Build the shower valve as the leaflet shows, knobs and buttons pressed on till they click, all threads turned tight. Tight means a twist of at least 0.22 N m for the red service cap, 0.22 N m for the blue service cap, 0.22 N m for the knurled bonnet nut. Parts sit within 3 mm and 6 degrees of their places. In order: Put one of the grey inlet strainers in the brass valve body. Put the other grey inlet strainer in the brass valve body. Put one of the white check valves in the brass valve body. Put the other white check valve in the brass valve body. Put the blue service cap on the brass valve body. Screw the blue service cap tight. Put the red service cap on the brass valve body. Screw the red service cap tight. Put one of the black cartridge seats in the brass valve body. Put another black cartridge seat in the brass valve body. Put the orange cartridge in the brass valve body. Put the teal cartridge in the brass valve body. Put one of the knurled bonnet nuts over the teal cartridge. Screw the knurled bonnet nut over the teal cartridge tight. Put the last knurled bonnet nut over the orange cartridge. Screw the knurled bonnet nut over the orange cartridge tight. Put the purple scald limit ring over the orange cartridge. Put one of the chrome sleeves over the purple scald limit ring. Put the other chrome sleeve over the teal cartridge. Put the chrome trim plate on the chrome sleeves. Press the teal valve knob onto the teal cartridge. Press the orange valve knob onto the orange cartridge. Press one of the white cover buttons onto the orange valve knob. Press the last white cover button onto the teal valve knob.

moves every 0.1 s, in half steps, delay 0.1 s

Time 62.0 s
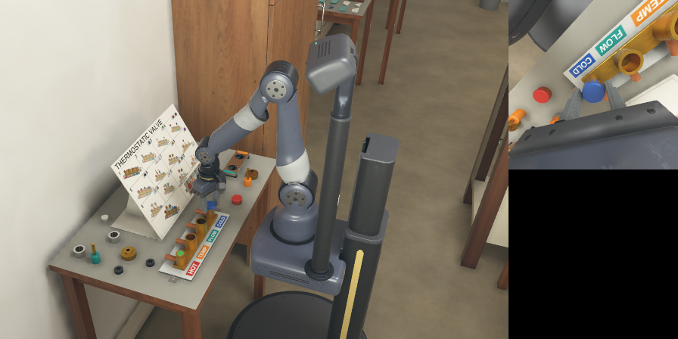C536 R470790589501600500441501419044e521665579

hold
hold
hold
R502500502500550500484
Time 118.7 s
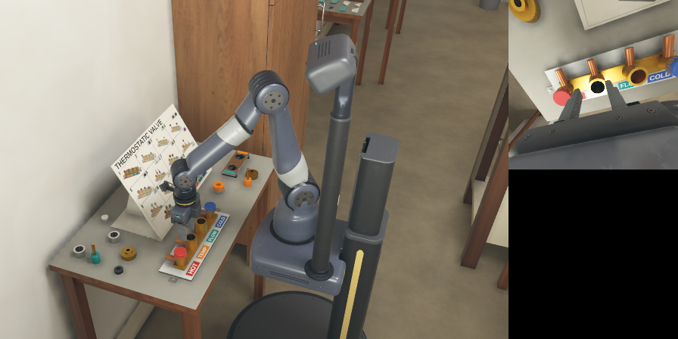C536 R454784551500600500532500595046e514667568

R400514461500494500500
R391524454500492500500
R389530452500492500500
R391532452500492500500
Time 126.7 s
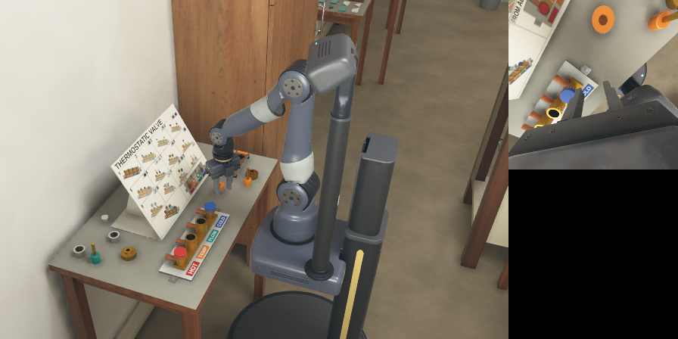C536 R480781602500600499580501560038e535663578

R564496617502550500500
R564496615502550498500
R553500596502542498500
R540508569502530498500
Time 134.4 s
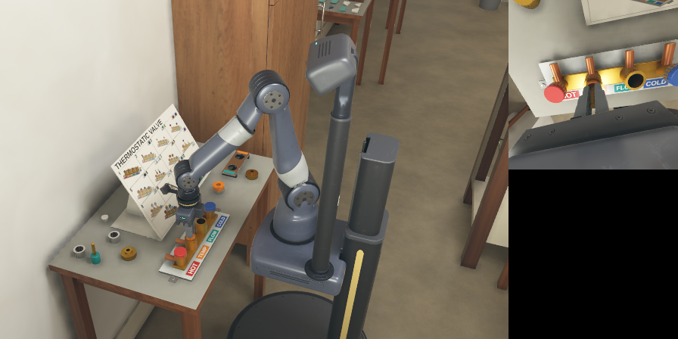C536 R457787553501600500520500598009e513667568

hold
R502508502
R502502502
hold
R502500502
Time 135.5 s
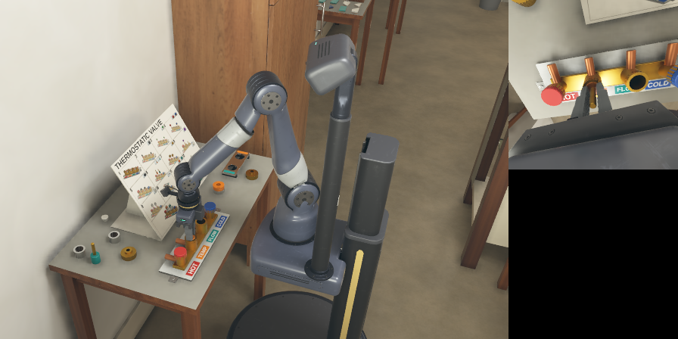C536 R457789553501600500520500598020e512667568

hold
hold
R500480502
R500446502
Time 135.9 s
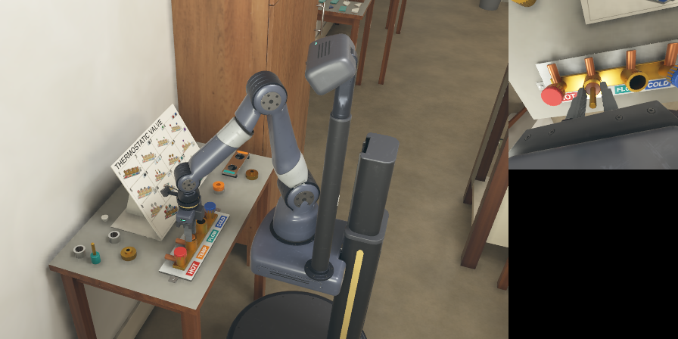C536 R457788553501600500520500598028e512667568

R498430500
R492432499
R469452494
R436476490
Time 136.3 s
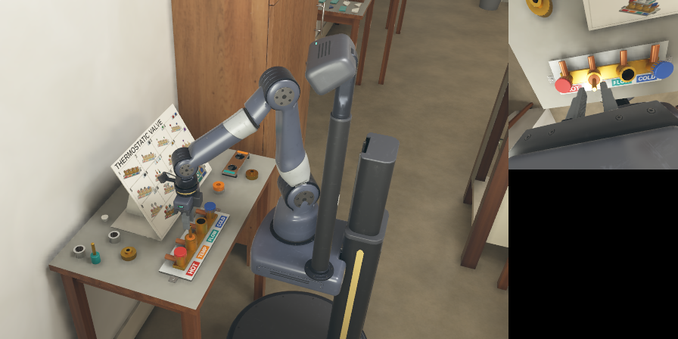C536 R455774553500600500520500598028e521665570

R405498484
R384510481
R378514480
R372514479
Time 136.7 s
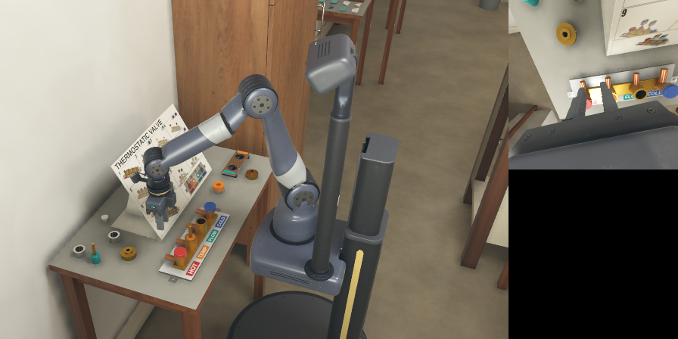C536 R434774548501600500520499598028e506670567

R374514479
R374514479
R376514478
R380514480
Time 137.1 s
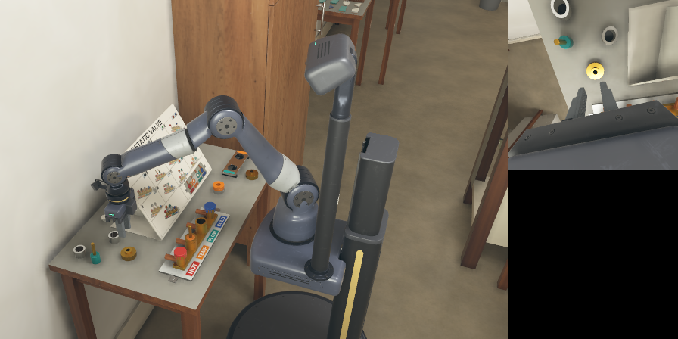C536 R406777543502600500520499598028e484684562

R399516483
R426518488
R457514494
R486506498
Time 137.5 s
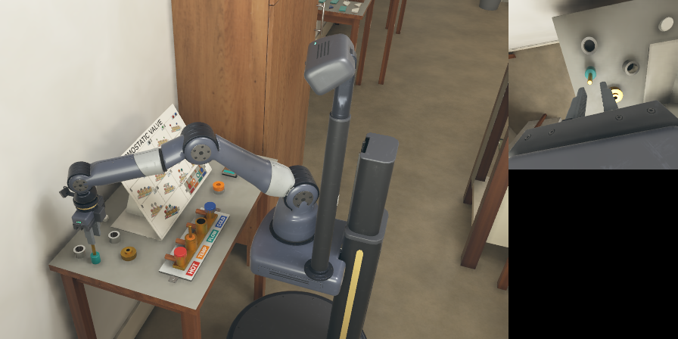C536 R386782539502600500520499598028e467703558

hold
hold
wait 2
R502496500
hold
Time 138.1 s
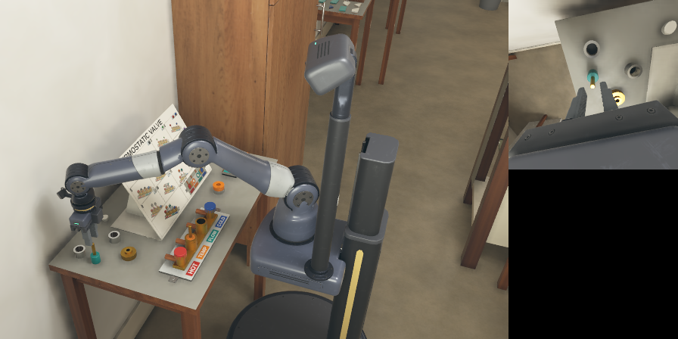C536 R385782539501600500520500598028e465706558

hold
hold
R502534502
R502568502
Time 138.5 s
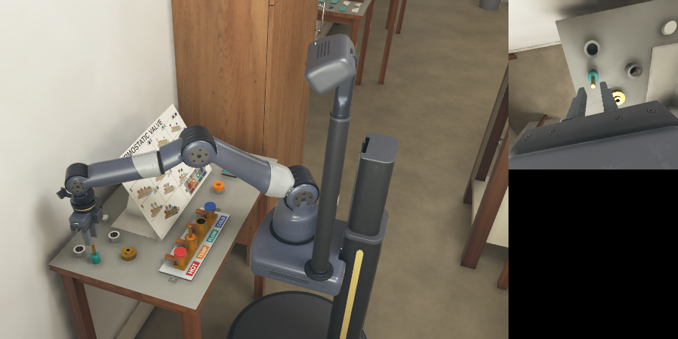C536 R384782539501600500520500598028e465706558

R502572502
R502548500
R504522499
R504508501
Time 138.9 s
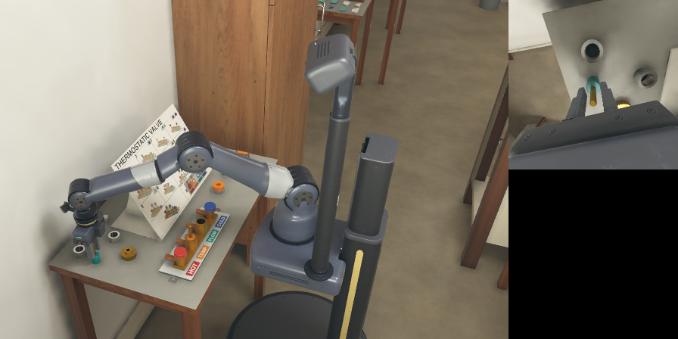C536 R384795539501600500520500598028e463710558

R502498502
hold
R502496502500500500472
R502498502
hold
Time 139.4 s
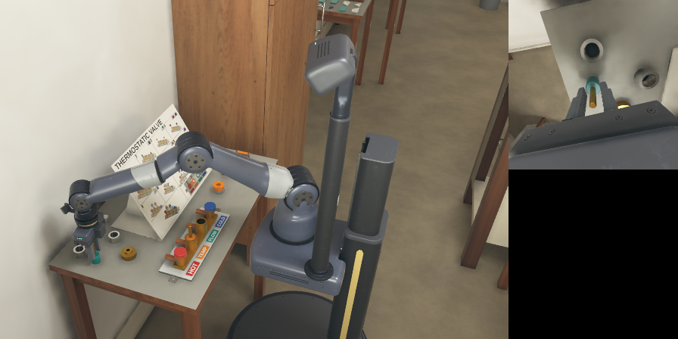C536 R385796539501600500520500598027e463710558

hold
hold
hold
R504494501
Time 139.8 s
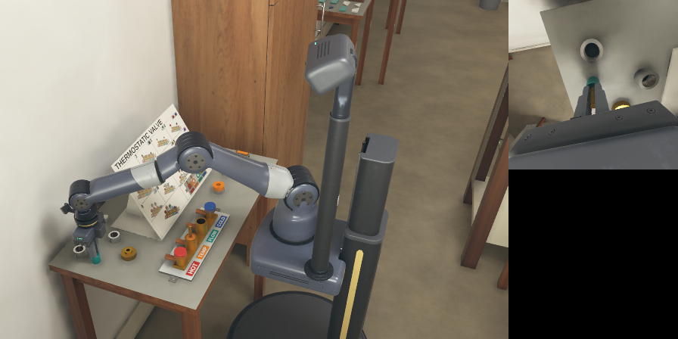C536 R385797539501600500520500598009e462710558

R508472503
R519452506
R550448513500502500500
R584458523500504500500
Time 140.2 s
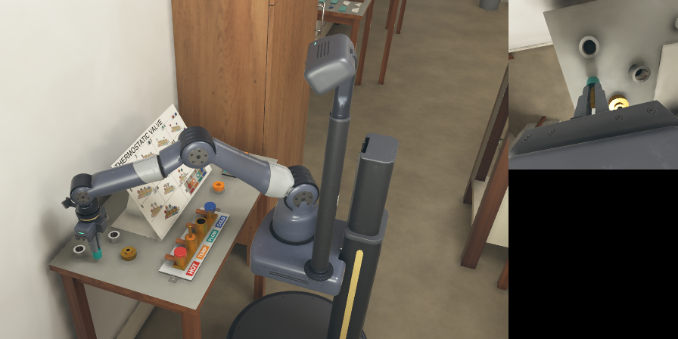C536 R388790540501600500520500598009e465706558

R607466532502506502500
R618474537502506502500
R620478540502506500500
R623478544500506498500
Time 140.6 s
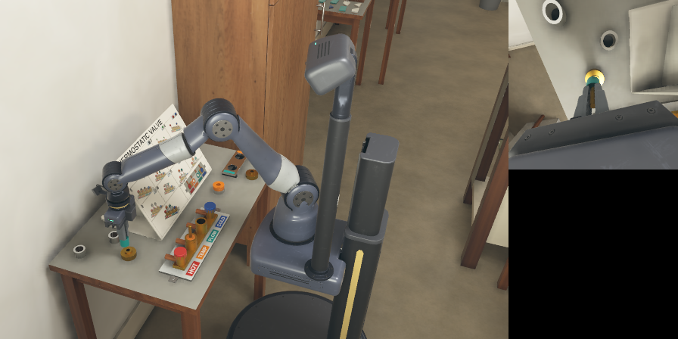C536 R410784547499600501524499597009e481686562

R621480548500506498500
R620482553500506498500
R618484555500506498500
R616486555500504498500
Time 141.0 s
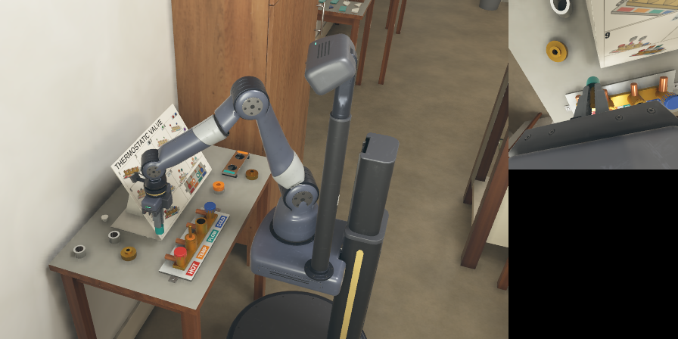C536 R436780558500600501529499596009e501672568

R608490552500504498500
R604494551500504498500
R582502539500504498500
R554508529
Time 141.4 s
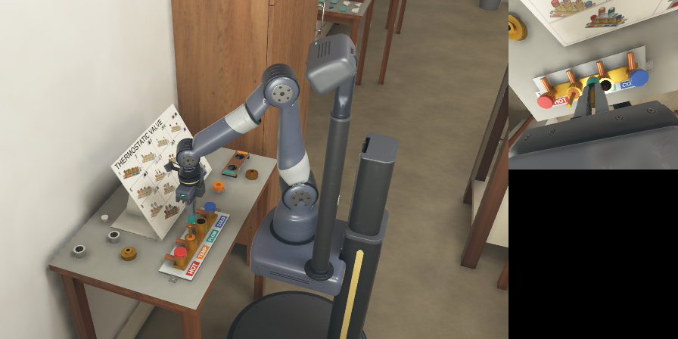C536 R459778569500600500532500595009e522665573

R526506515
R509502505
hold
hold
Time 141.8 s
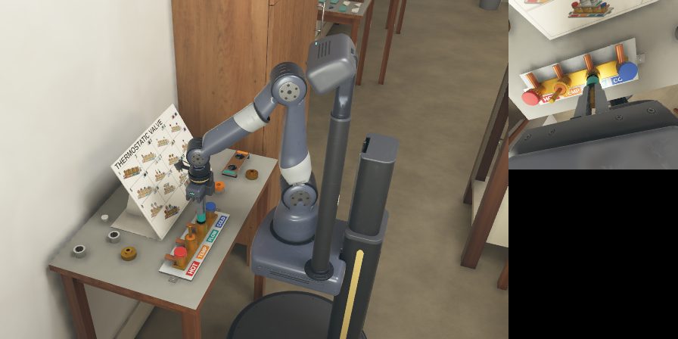C536 R464779572501600500532500595009e527664574

hold
hold
hold
R498500502
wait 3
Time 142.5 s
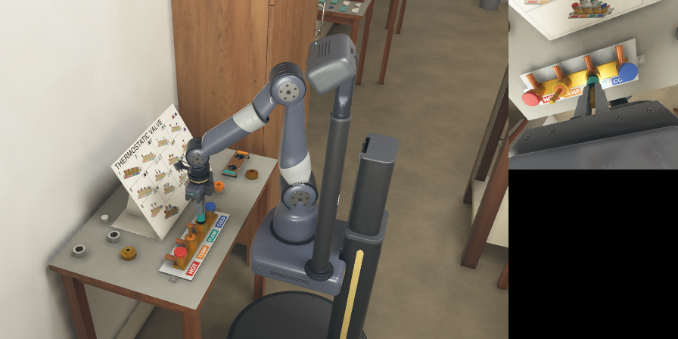C536 R464779572501600500532500595009e526664574

R502502500
R502508500
R500510502
R500510502
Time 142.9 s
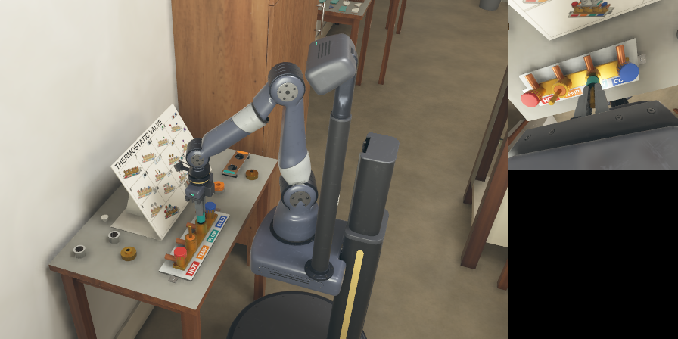C536 R464780572501600500532500595009e526664574

R502506500
R502502500
hold
hold
R500510502
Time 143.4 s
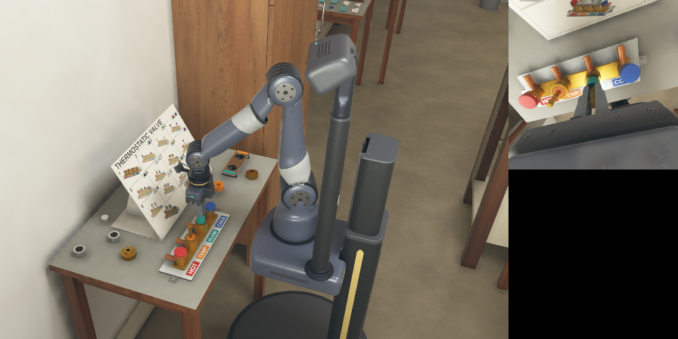C536 R464782572501600500532500595009e524664574

R500522502
R502528502
R502534502
R502538502
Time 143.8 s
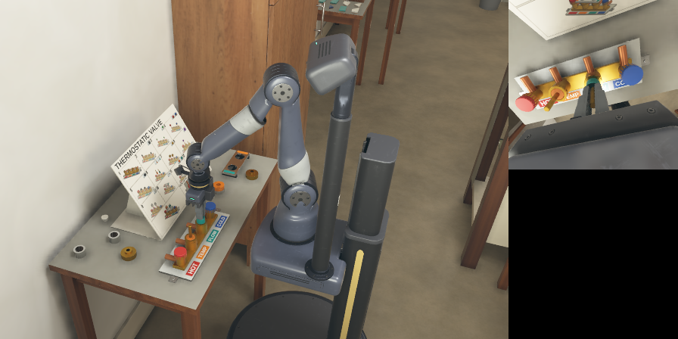C536 R464785572500600500532500595009e522664574

R502538502
R502528502
hold
R502508502
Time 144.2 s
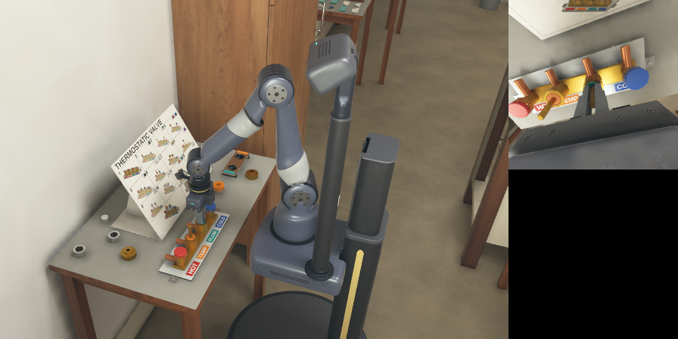C536 R464789572500600500532500595009e518665574

R502502502
hold
R502500502
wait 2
R502500502500500498540
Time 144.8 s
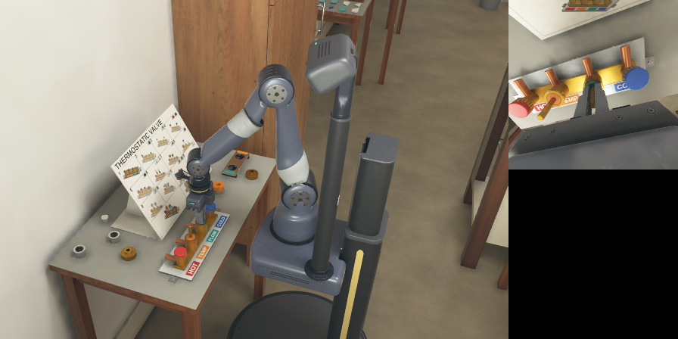C536 R464789572500600500532500595009e519665574

R502500502500500498540
R500500500500500500540
R500500500500500500540
R500500500500500500535
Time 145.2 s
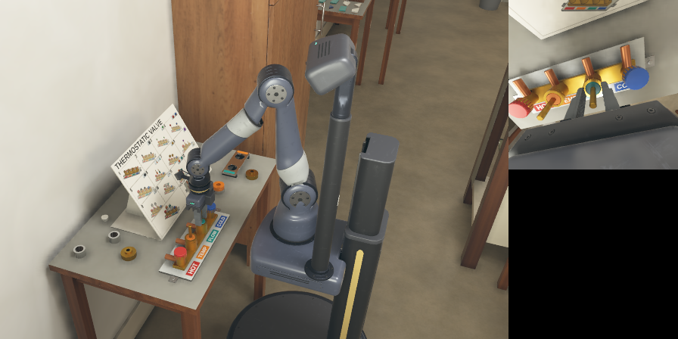C536 R464789572501600500532500595036e518665574

hold
hold
hold
hold
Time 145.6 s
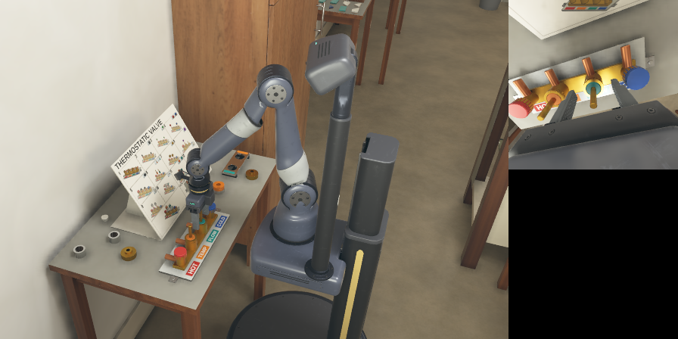C536 R464789572501600500532500595066e518665574

hold
R502482502
R502450502
R503432504
R503436508500502500500
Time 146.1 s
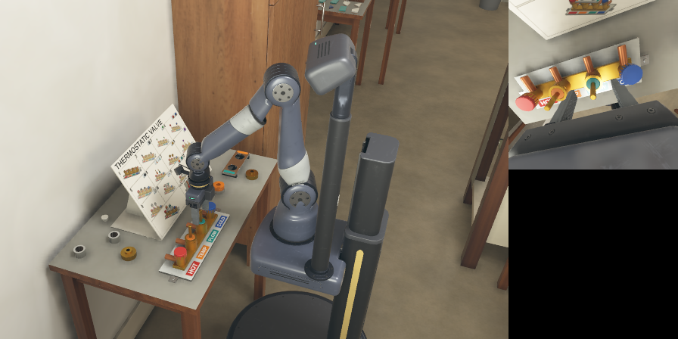C536 R464784572501600500532500595066e523664574

R513450522
R524472547500504500500
R538496574500506500500
R549510594500508500500
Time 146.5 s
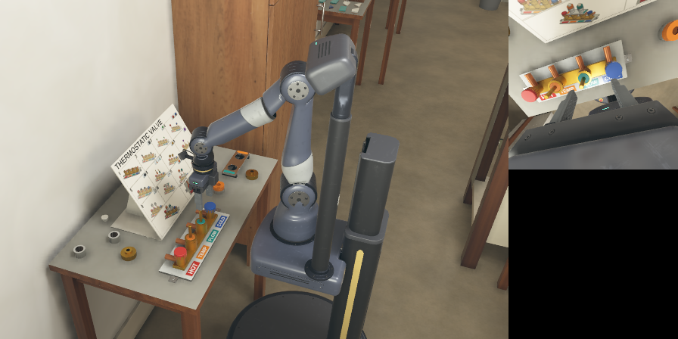C536 R468773579501600500535500594066e534663575

R554520604500510500500
R557526607500510500500
R557528607502510500500
R555528610502510500500
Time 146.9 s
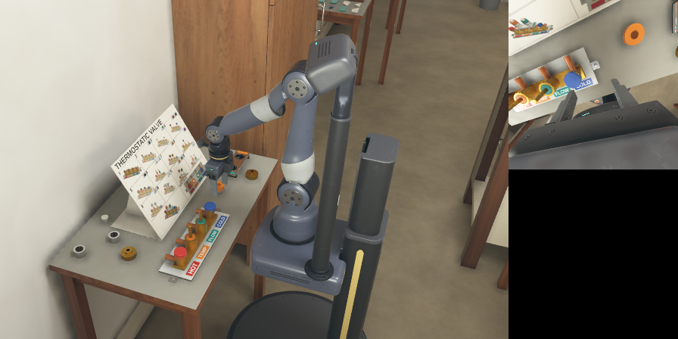C536 R479778602500600498541501591066e537663576

R555530608502510498500
R555532608502510498500
R555532608502510500500
R555532608502508500500
